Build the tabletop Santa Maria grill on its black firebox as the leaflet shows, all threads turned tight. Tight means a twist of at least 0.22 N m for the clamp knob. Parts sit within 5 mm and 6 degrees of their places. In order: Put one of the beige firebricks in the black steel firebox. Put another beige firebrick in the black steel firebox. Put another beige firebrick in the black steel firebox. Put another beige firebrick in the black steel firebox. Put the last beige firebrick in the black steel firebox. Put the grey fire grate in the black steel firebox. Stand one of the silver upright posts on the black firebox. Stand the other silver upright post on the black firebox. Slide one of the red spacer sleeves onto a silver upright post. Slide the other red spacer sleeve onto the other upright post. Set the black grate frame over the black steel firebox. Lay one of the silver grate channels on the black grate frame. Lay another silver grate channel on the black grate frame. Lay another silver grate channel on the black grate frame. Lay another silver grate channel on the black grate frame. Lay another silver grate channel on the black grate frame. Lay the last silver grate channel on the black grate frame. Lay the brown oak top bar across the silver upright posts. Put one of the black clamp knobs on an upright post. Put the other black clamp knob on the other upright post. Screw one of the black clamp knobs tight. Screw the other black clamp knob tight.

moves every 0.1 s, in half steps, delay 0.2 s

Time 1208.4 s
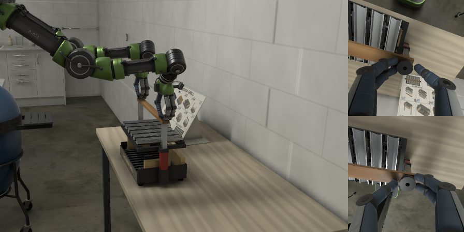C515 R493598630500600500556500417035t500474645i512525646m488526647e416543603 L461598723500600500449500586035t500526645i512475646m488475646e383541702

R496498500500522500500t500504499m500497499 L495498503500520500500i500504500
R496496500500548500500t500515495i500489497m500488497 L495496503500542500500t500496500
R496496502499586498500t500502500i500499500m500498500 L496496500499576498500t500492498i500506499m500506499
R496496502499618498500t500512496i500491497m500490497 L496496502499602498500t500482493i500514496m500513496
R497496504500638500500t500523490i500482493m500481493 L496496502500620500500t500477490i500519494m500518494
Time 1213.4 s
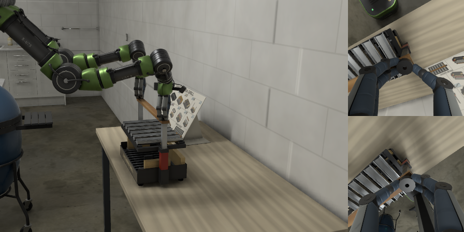C515 R493598630499600499465499406023t500480644i512519646m488522646e403558601 L462599723499600499529502596023t500520644i512478646m488481645e371555701

R496496502501546497500t500503499i500498499m500497499 L496496502501540497500t500496499i500504499m500503499
R497496504500488500500t500499500i500501500m500501500 L499496503501490497500t500501500i500499500m500499500
R496496505500430500500t500498500i500502500m500502500 L497496504502438499500t500502500i500498500m500498500
R496496505500388500500t500497500i500503500m500503500 L496496502500402500500t500502500i500497500m500497500
R495496503500364500500 L496496502500380500500
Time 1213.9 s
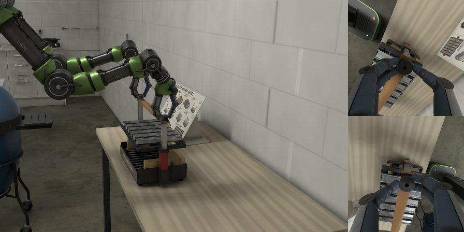C515 R493598630500600500420500440026t500479645i512520646m488523647e396563603 L462599723499600499571501570026t500521644i512478646m488480646e365561703

R496496502502352499500 L496496500502370499500
R496496502502348499500 L496498500503366501500
R496496502504348500500 L494498501503368501500t500501500m500499500
R496498500504368500500 L494498501503386501500
R494496501503394501500i500501500 L494498501503408501500t500501500m500499500
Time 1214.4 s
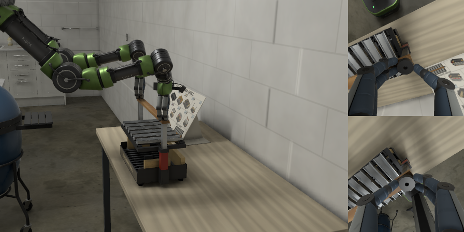C515 R493598630500600499490499401032t500476645i512523646m488526647e406555601 L461598723500600499506501600031t500523644i512475647m488477646e374553701

R494496501503432501500t500499500 L494496501503440501500t500501500
R494496501
Rt500498500i500501500 Lt500502501m500499501
R496498500500494500500i500501500
hold
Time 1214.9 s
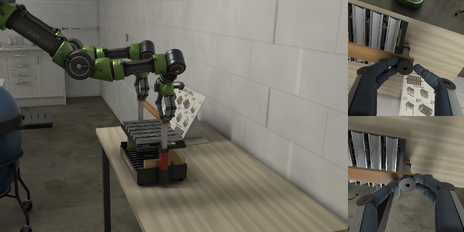C515 R493598630500600500554500416033t500475645i512524646m488526647e416544603 L461598723500600500451500587033t500525644i512475647m488476646e383542702

Ri500501500 Li500499500m500499500
Rt500499501
R496496500500504500500t500503501i500497501m500495500 L496498502499504498500t500496500i500504500m500504500
R496496500500524500500t500504500i500496500 L496498502499520498500t500496499i500504499m500504499
R495496498499550498500t500501500i500500501m500498499 L496498502499542498500t500485495i500512497m500512497
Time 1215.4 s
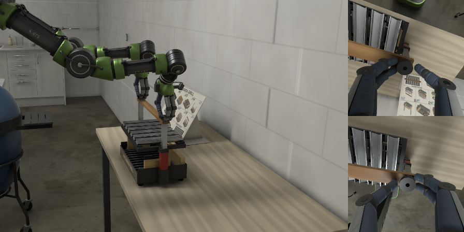C515 R493598630500600500556501417035t500473645i512525646m488526647e416543603 L461598723499600500449499586035t500527645i512474647m488474647e383541702

R496496500499588498500t500509497i500493498m500492497 L496498502500574500500t500497499i500503499m500503499
R496496502500618500500t500516494i500488496m500486495 L496496502500600500500t500488496i500510497m500509497
R497496504500640500500t500517494i500487496m500486496 L496496502500620500500t500479491i500517494m500517494
R500494504502650499500 L497496504500628500500t500477490i500519493m500519493
R500494504502654499500t500514495m500489497 L499496503502632499500t500479491i500518494m500518494
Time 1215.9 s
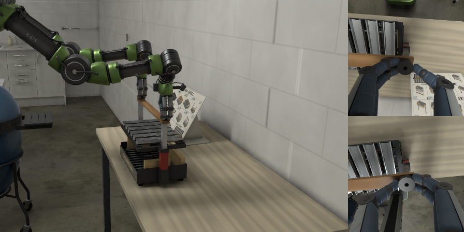C515 R493598630500600499522499403025t500479644i512521646m488520646e410550601 L462599723500600499478501597025t500521644i512479646m488479646e379548701

R499496503504650498500 L499496503502630499500t500481493i500517495m500516495
R498496501503632496500t500513496 L498496501501614497500t500483493i500515495m500515495
R496496502503602496500t500509497i500492497m500492497 L496498502501588497500t500487496i500511497m500511497
R497496504501546497500t500503499i500497499m500497499 L496496502501540497500t500496499i500504499m500504499
R498496505501488497500t500499500i500501500m500501500 L496496502501490497500t500501500i500499500m500499500
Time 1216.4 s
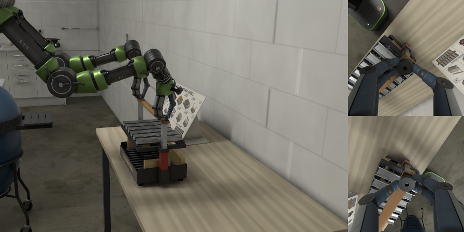C515 R493599630499600500432499427024t500480644i512521646m488520646e398562602 L462599723499600499558502582023t500520644i512479646m488480646e367559702

R497496504500430500500t500498500i500502500m500502500 L496496502502440499500t500502500i500498500m500498500
R497496504500388500500t500497500i500503500m500503500 L496498502500404500500i500498500m500498500
R496496502500362500500 L496498502500382500500
R496496502502350499500t500499500 L496498502500370500500t500501499i500499499
R496496502502346499500m500501500 L496498500503368501500m500500499
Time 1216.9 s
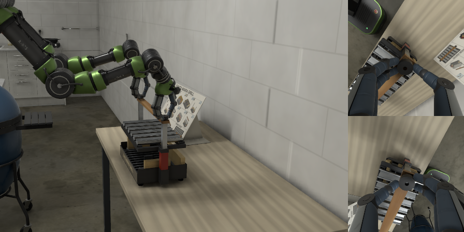C515 R493598630499600499436499423029t500477644i512524646m488523646e398561602 L461598724500600499554501584028t500523644i512477646m488477646e367559702

R494498501503348501500t500499500m500501500 L496496500503370501500i500499500
R494498501503368501500t500498500m500501500 L494496501503386501500
R494496501503396501500t500502501i500496500m500497500 L494496501503412501500t500500502i500502501m500502501
R495496503503454501500t500503500i500497500m500497500 L495496503503460501500t500499502i500503501
R495496503503510501500t500514496i500489497m500489497 L495496503500510500500
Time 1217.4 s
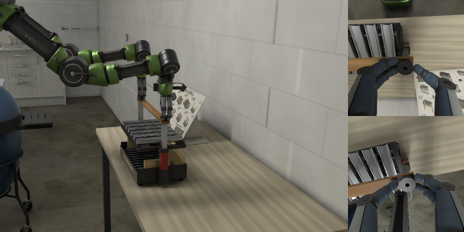C515 R493599630500600499528499404033t500475644i512525646m488525646e411549602 L462599723500600499473501596030t500524643i512476646m488477645e379547701

R496496502500570500500t500525489i500481493m500480493 L495498503500560500500t500492498i500507498m500506498
R496494502500612500500t500520491i500484494m500483494 L496498502500596500500t500481492i500515494m500515495
R498494501500640500500t500519492i500484494m500483494 L496498502500618500500t500478490i500519493m500517494
R499494503502650499500t500518493i500484495m500483495 L497496504500628500500t500484494i500515495m500512496
R499494503502654499500 L497496504502632499500t500488496i500513496m500509497
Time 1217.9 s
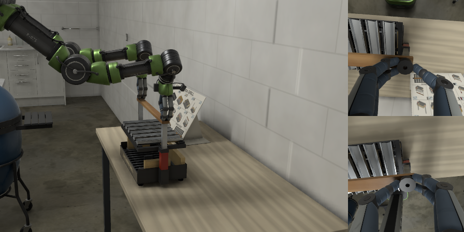C515 R493599630500600499523499403024t500480644i512521646m488521646e411550602 L462599723500600499477501597024t500521644i512479646m488481646e379548701

R498494501503652496500t500519493i500483495m500482494 L498496501501630497500
R496496502503632496500 L498496501501614497500t500489496i500511496m500508497
R496496502503604496500t500514495i500488496m500487496 L498498501501588497500t500492497i500508497m500506498
R496496502501546497500t500505498i500496499m500496499 L498496501501540497500t500497499i500503499m500502499
R497494504499488498500t500499500i500501500m500501500 L497496504501490497500t500501500i500499500m500499500
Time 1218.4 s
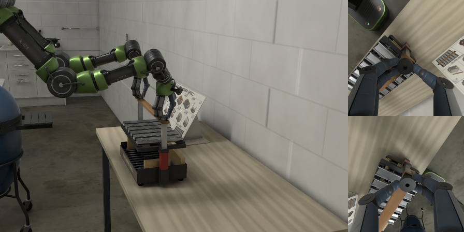C515 R493599630499600500432499427024t500480644i512520646m488521646e398562602 L462599723499600499557501582023t500520644i512479646m488481645e367559702

R497494504499430498500t500498500i500502500m500502500 L496496502499440498500t500502500i500498500m500498500
R497494504500388500500t500498500i500503500m500503500 L496496502500404500500t500503500i500497500m500497500
R496496502500362500500m500502500 L496496502500382500500m500498500
R496498502502350499500 L496498502503372501500t500501500
R496498502502346499500t500499500i500501500m500501500 L496498500503368501500
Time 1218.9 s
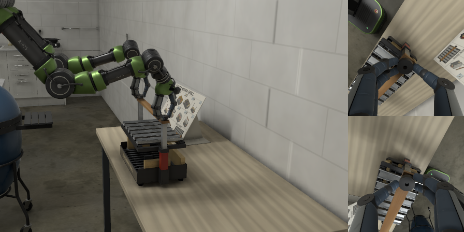C515 R493598630500600499436499423029t500477644i512524646m488523646e398561602 L462598724500600499553501585029t500523644i512476646m488478646e367559702

R496498502503348501500t500498501i500501500m500501500 L496498500503370501500m500499500
R496496500503366501500 L494498501503386501500t500501500m500498500
R494496501503396501500t500502501i500496500m500496500 L494496501503412501500t500498501i500504500m500502501
R492496502503454501500t500503500i500497500m500497500 L495496503503460501500t500498500i500503500m500502500
R493496504503512501500t500514495i500489497m500488497 L495496503500510500500t500487496i500511497m500511497
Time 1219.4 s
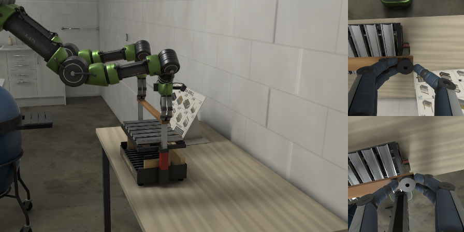C515 R493599630500600499528499404033t500475645i512525646m488525646e412549602 L462599723500600499473501596032t500525644i512475646m488476646e379547701

R495496503500572500500t500524489i500481493m500480493 L495496503500560500500t500497500i500502500m500502500
R496496502500612500500t500518492i500486495m500483494 L496496502499598498500t500487496i500511497m500510497
R498494501500638500500t500516494i500489496m500482494 L496496502500620500500t500478490i500519493m500518493
R499494503502650499500t500515495i500490497m500483495 L496496502502628499500t500477490i500520493m500519493
R499494503502654499500t500514495 L496496502502632499500t500480492i500518494m500516495
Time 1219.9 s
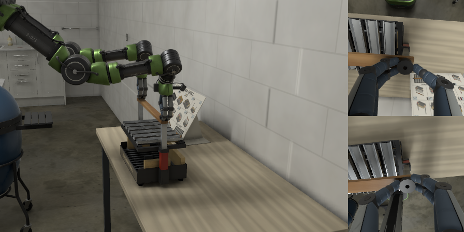C515 R493599630500600499523499403022t500481643i512518645m488522646e411550602 L462599723499600499477501597025t500521644i512478646m488479646e379548701

R499494503503652496500m500484495 L498496501501630497500t500483494i500516495m500515496
R498496501503634496500t500512496i500491497m500485495 L498496501501614497500t500485495i500514496m500513496
R499496503502604495500t500509497i500494498m500489496 L498496501501588497500t500489496i500510497m500509497
R497496504503548496500t500503499i500498499m500496499 L496496502501540497500t500496499i500504499m500503499
R498496505501490497500t500499500i500501500m500501500 L497496504502490499500t500500499i500499500m500499500
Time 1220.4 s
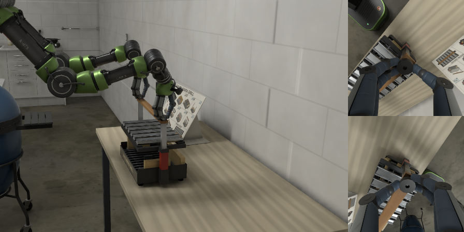C515 R493599630499600500432499426022t500481644i512518645m488522646e398562602 L462599723499600499558501582023t500520644i512479646m488480646e367559702

R498494505499430498500t500498500i500502500m500502500 L497496504500440500500t500501500i500498500m500498500
R496494506499388498500t500497500i500502500m500502500 L497496504500404500500t500502500i500497500m500497500
R496496506499362498500m500502500 L496496502500382500500
R497496504502350499500m500501500 L495498503502370499500
R496496502502346499500 L494498501502368499500m500499500
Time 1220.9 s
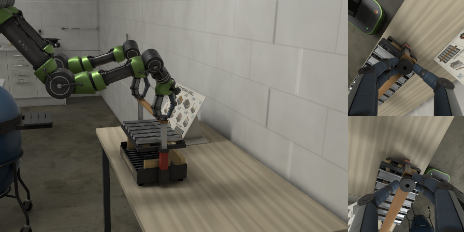C515 R493598630500600500436499423029t500478644i512522646m488525647e398561602 L462598723499600499554501584028t500522644i512476647m488477646e367559702

R496496500503348501500 L494498501503370501500t500501500m500499500
R496498500503366501500 L496498500503386501500
R496498500503392501500 L496498500503408501500t500501500m500499500
R494496501503430501500i500501500 L494498501503440501500t500502501i500499500
Rt500499500i500502500 Lm500499500
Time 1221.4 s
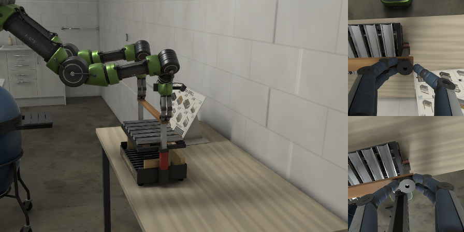C515 R493599630500600499528499404030t500477644i512522646m488526647e411549602 L461599723500600499473501596031t500524644i512475647m488476646e379547701

L494496501
Rt500498501i500502501
Rt500498501
Lt500501500
R497498499500504500500t500502501i500497500m500496500 L496498502500504500500t500496500i500504500m500504500
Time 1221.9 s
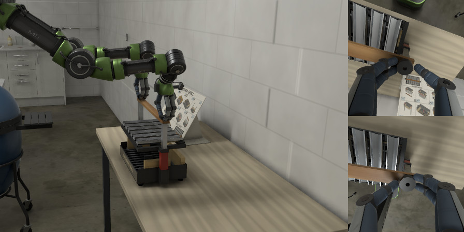C515 R493598630500600500556500417032t500476644i512524646m488526647e416543603 L461599723500600500449500586034t500526645i512475646m488475646e383541702

R497498499500528500500t500503499m500496499 L496498502499520498500t500496499i500503499m500503499
R496496500500558500500t500514496i500489497m500488497 L495498503499542498500t500485495i500511497m500511497
R495496503500594500500t500526489i500479493m500479493 L496498502499572498500t500497500i500502500m500502500
R496496505500624500500t500527487i500478491m500477491 L496496502500600500500t500488496i500510497m500509498
R497494504500642500500t500522490i500483494m500479492 L496496502500618500500t500479491i500519494m500517495
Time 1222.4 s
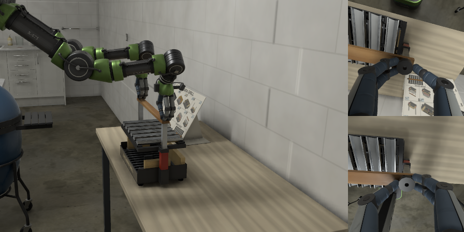C515 R493599630500600500541500409024t500480644i512520646m488522646e415545602 L461599724500600500459500591025t500521644i512478646m488479645e382543702

R499494503502650499500t500517493i500486495m500482494 L496496502500626500500t500477490i500519493m500517494
R499494503501654497500 L498496501502630499500t500480492i500518494m500515495
R499496503501652497500t500516494i500487496m500483494 L498496501502628499500t500483494i500516495m500513496
R498496501501638497500 L498498501502612499500t500485495i500514496m500511497
R498496501503610496500t500511496i500491497m500487496 L496498502501586497500t500489496i500510497m500508497
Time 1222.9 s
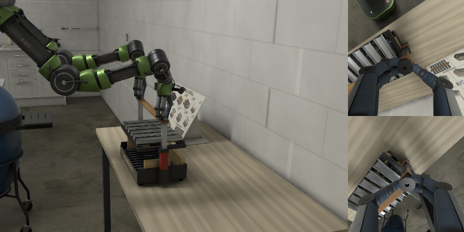C515 R493599630499600499452498412023t500481643i512519645m488522646e402559601 L462599723499600499535502594023t500520644i512479646m488481646e371555701

R498496501503550496500t500504499i500497499m500496499 L496498502501540497500t500496499i500504499m500503499
R499496503501486497500t500499500i500501500m500501500 L497498504501490497500t500501500i500499500m500499500
R497496504499424498500t500498500i500502500m500502500 L497496504500440500500t500502500i500498500m500498500
R497496504499384498500i500502500m500502500 L496498502500404500500t500502500i500497500m500497500
R497496504499360498500 L496498502500384500500
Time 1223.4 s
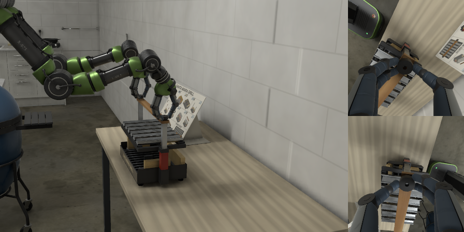C515 R493599630500600501418500443027t500478644i512521646m488523646e396563603 L462599723500600500567500575027t500522645i512477646m488479646e365561702

R497496504502350499500 L496498500502374499500i500499500
R496496502502346499500 L496496500503370501500
R495496503503348501500 L496496500503372501500t500501500
R496496500503362501500 L494496501503388501500t500502500m500499500
R496496500503388501500t500497501i500501500m500496500 L494498501503412501500t500499501i500504501m500503501
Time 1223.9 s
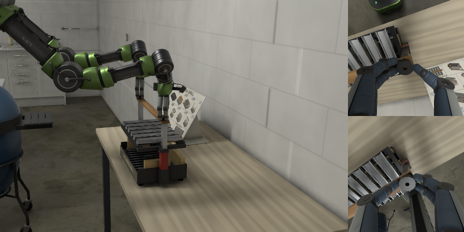C515 R493599630500600499495499400029t500477644i512523646m488525646e405556601 L461599723500600499496501600031t500523645i512475646m488476646e374553701

R494496501503448501500t500509498i500492498m500491498 L495498503503460501500t500497500i500503500m500502500
R495496503503514501500t500522491i500481494m500481494 L495496503500510500500t500486495i500511497m500511497
R495496503500576500500t500527487i500478492m500479491 L495496503500560500500t500478491i500517494m500517494
R497494504500618500500t500519492i500484495m500483494 L496496502500596500500t500481493i500515495m500515495
R497494504500642500500t500516494i500486496m500485495 L497494504500618500500t500483494
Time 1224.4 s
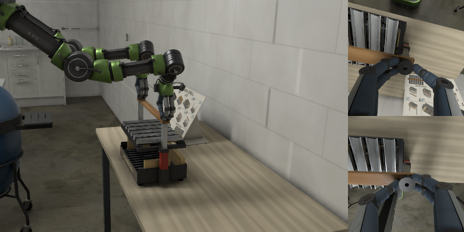C515 R493599630500600500540500408023t500480643i512520645m488521646e414546602 L461599724500600500460500592025t500520644i512479646m488479646e382543702

R497494504502652499500t500517494i500485496m500482494 L497494504500626500500t500485495i500513496
R499494503504656498500t500519493i500484495m500478492 L499496503502630499500t500486495i500512496m500513496
R499496503503654496500t500520492i500483494m500477491 L498496501501628497500t500487496i500511497m500511497
R498496501503638496500t500517493i500485494m500484494 L498496501501612497500t500488496i500510497
R496496502503612496500t500512496i500490497m500489496 L496496502501588497500t500491497i500507498m500508498
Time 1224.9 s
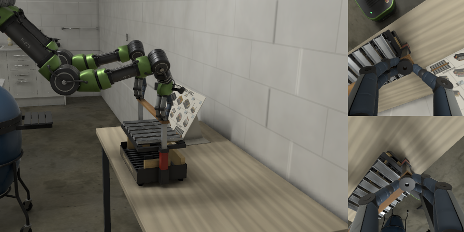C515 R493599630498600499452498412023t500480644i512520646m488521646e402558601 L462599723499600499535501594024t500520644i512479646m488479646e371555701

R497496504503552496500t500504499i500496499m500496499 L496496502501540497500t500497499i500503499m500503499
R498496505501488497500t500499500i500501500m500501500 L497496504501490497500t500501500i500499500m500499500
R498496505499426498500t500498500i500502500m500502500 L496496502500440500500t500502500i500498500m500498500
R496496506499384498500t500497500i500503500m500503500 L496496502500404500500t500502500i500497500m500497500
R496496506499360498500m500502500 L495496503500384500500t500502500
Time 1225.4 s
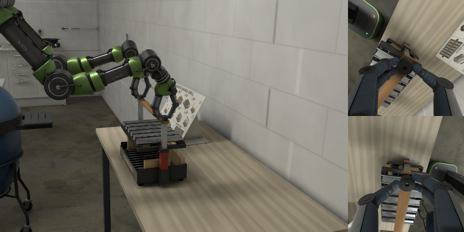C515 R493599630500600501418500443026t500479644i512521646m488522647e396563603 L462599723500600500567500575027t500522644i512478646m488477646e365561702

R496496505502350499500 L495498503500374500500m500499500
R496496502502346499500t500501500 L495498503502370499500t500502500
R496496500503348501500 L496498500503372501500t500502500i500499500m500499500
R496496500503362501500 L496498500503388501500t500502501
R496498500503384501500 L496498500503410501500
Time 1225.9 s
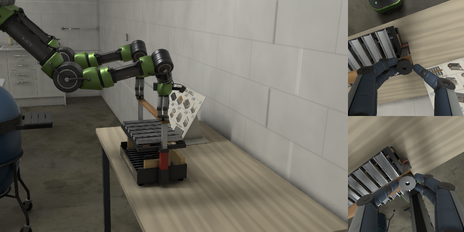C515 R493599630500600499495499400031t500477644i512525646m488524647e405556601 L461599724500600499496501600032t500525645i512475646m488475646e374552701

R494498501503422501500t500499500i500501500m500501500 L495498503501440502500
R493496499503456501500i500501500 Lt500501500
L494498501
Rt500499500 L494498501500496500500
L496498500
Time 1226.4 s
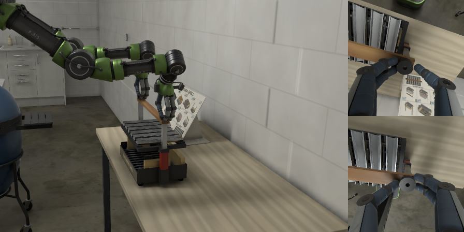C515 R493599630500600500554500416031t500477644i512525646m488525647e415544603 L461599724500600500450500586035t500527645i512475646m488474646e383542702

R498498501
hold
Rt500499501
R496498502500504500500t500501501i500497500m500496500 L496498500500504500500t500496500i500504500m500504500
R496498500500520500500t500502500m500497499 L496498500500520500500t500495500
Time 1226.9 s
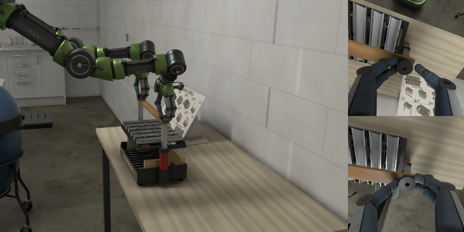C515 R493599630500600501556501417032t500476644i512525646m488525647e416543603 L461599723500600500449500586035t500527645i512475646m488474646e383541702

R496498500499542498500t500514496i500489497m500488497 L496496500500540500500t500497500i500502500m500502500
R496498500499574498500t500525489i500480493m500479493 L496496502500572500500t500486495i500511497m500511497
R496496502500602500500t500526487i500477491m500478491 L497496504499598498500t500478490i500518494m500517494
R496496502500620500500t500521490i500480493m500482493 L497498504499616498500
R498496501502628499500t500519492i500483494 L496496502502622499500t500482494m500513496
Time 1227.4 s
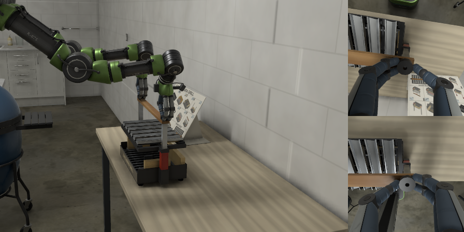C515 R493599630500600500535500406024t500480644i512521646m488521646e413547602 L462599723499600499470501595024t500521644i512479646m488480646e381545701

R496496502503614501500t500517493i500487495 L496496502504610498500t500485495i500516495
R493496504504590500500t500513495i500493497m500483494 L496496500504586498500t500489496i500512496m500509497
R491496505502542499500t500504498i500499499m500493498 L495496503502538499500t500496498i500504499m500503499
R491496505502494499500t500499500i500502500m500498499 L495496503502490499500t500500499i500499500m500499500
R489496505500442500500t500498500i500504500m500499499 L495496503499442498500t500501499i500498500m500498500
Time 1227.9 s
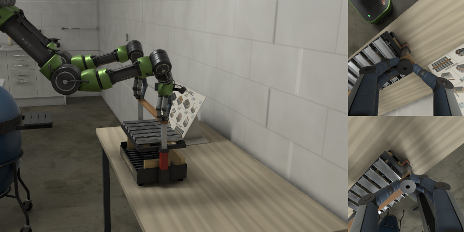C515 R494599630500600500465500406023t500481643i512516645m488527647e403558601 L462599723499600500539500592024t500521644i512479646m488481646e370557701

R489496505500406500500t500498500i500504500m500500499 L495496503499406498500t500502500i500497500m500497500
R491496505500380500500 L495496503500384500500t500501500
R493496504500374500500i500501500 L495498503500378500500
R495498503503386501500m500499500 L494498501503390501500
R496498500503408501500 L494498501503412501500t500501500m500499500
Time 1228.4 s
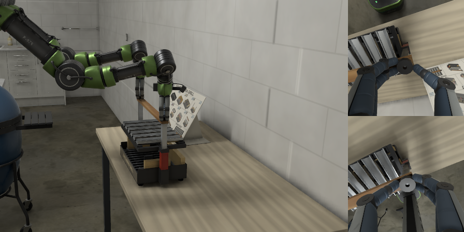C515 R493599630500600499508499400029t500478643i512522645m488527646e407554601 L461599723500600499495501600030t500523644i512475646m488477646e374552701

R496498500501440502500i500498500 L494498501503442501500t500502501m500498500
R494496501i500497500 Lt500502501i500499500
R494496501500486500500
Ri500496499 Lt500501500
Ri500495499 Lt500501500
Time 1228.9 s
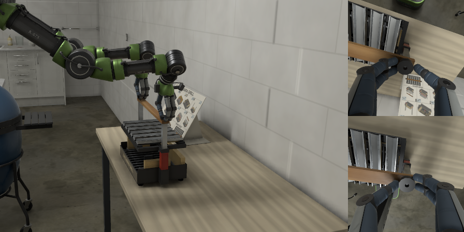C515 R493599630500600500555500416030t500478643i512523646m488526646e416544603 L461599723500600500450500586033t500525645i512475646m488475646e383542702

hold
Ri500494498 L496498502500504500500t500497501i500503501m500503501
L496498502500520500500i500504501
Ri500494498 L495498503500542500500i500504500m500504500
Rt500501500i500493498 L495498503498572501500t500492497i500507498m500506498
L496498502500598500500t500487495i500510497m500510497
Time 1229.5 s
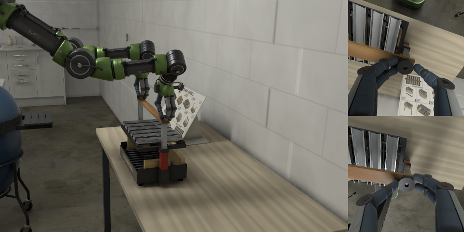C515 R493599630500600500556500417029t500477643i512522646m488526646e416543603 L461599723500600500451500587031t500524646i512476647m488477647e383542702

L497498504500616500500t500489496m500507498
L499496503502622499500t500489497i500511497m500507498
Ri500492497 L496498502502610499500m500507498
L496498502502586499500t500492498i500508498m500505499
Rt500502500 L496498502501540497500t500498499i500503499m500502499
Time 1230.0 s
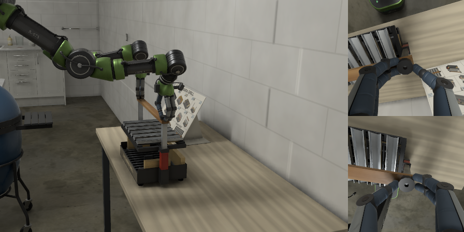C515 R493599630500600500556500417029t500477643i512522646m488526646e416543603 L462599723499600499509501600024t500520644i512478646m488481646e374553701

Ri500491497 L497496504499492498500t500501500i500499500m500499500
L496496505500442500500t500502500i500498500m500498500
L496496505500406500500t500503500i500497500m500497500
Rt500502499 L495498503500384500500
Ri500490496 L494498501502376499500i500499500
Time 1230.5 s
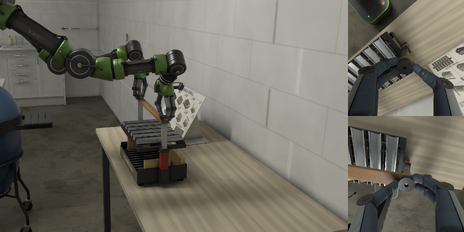C515 R493599630500600500556500417029t500478644i512522646m488526646e416543603 L462599723500600499532501595028t500522645i512476647m488478646e370556701

L494498501503390501500
L494498501503410501500
Ri500489496 L495498503501442502500i500499500
L495498503500468500500
hold
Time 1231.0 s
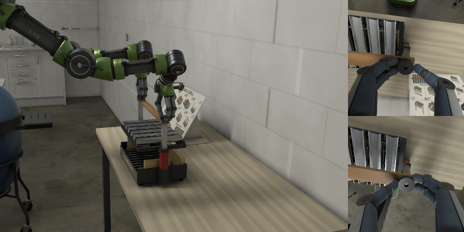C515 R493599630500600500556500417029t500478643i512522646m488526646e416543603 L461599723500600500461500592031t500524645i512475646m488477646e381544701

hold
Ri500488496
hold
L496498500500504500500t500498501i500503501m500502501
Rt500503499 L494498501500520500500t500497500i500503500m500502500
Ri500487495 L495498503500542500500t500486495i500511497m500510497
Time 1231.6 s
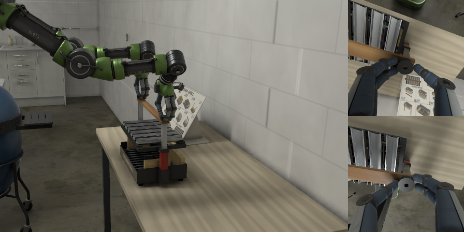C515 R493599630500600500556500417029t500478643i512522646m488526646e416543603 L461599723500600500449500586032t500525645i512475646m488477646e383541702

L495498503500572500500t500475489i500519493m500518493
L497496504500598500500t500476489i500519493m500518494
Ri500486495 L496496502500618500500t500482493i500515495m500514496
L496496502502624499500t500483494m500513497
L496496502502610499500
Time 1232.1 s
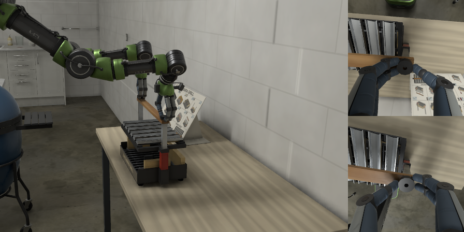C515 R493599630500600500556500417029t500478643i512522646m488526646e416543603 L461599723499600499477501597023t500520644i512479646m488481645e379548701

L496496502502586499500t500487496i500511497m500509497
Ri500485495 L497496504502538499500t500496499i500504499m500503499
L497496504501492497500t500501500i500499500m500499500
Rt500504500 L496496505499442498500t500502500i500498500m500498500
L495496503500406500500t500502500m500498500
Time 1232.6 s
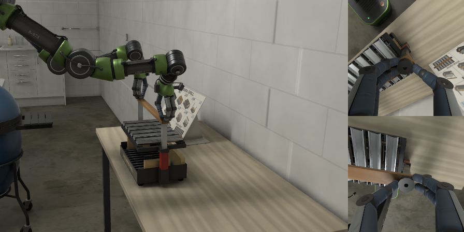C515 R493599630500600500556500417029t500478643i512522646m488526646e416543603 L462599723499600500541501591024t500521644i512478646m488481646e369557701

L495498503500384500500
Rt500504499i500485494 L494498501501376502500t500501499
Ri500484494 L494498501503390501500
L494498501503410501500
L493498504503442501500
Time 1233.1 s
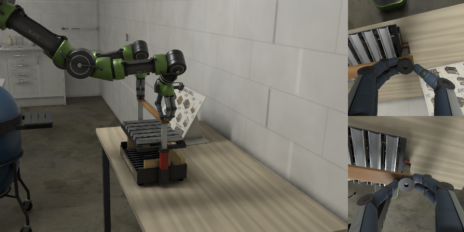C515 R493599630500600500556500417029t500478644i512522646m488526646e416543603 L462599723500600499487501599029t500523644i512476646m488478646e377549701

Rt500504498
Ri500483493 L495498503
hold
hold
hold
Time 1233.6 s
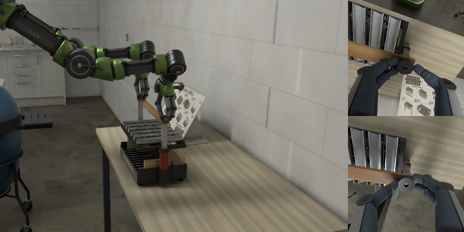C515 R493599630500600500556500417029t500478643i512522646m488526646e416543603 L461599723499600500449499586030t500524644i512476646m488478646e383541702

Ri500483493 L495498503499520498500t500500502i500503501m500501501
L495496503499542498500t500496500i500505499m500505499
Rt500505499 L493496504499574498500t500483494i500515495m500515495
Ri500482493 L495496503500600500500t500474489i500521492m500521492
L497496504500618500500t500478491m500517494
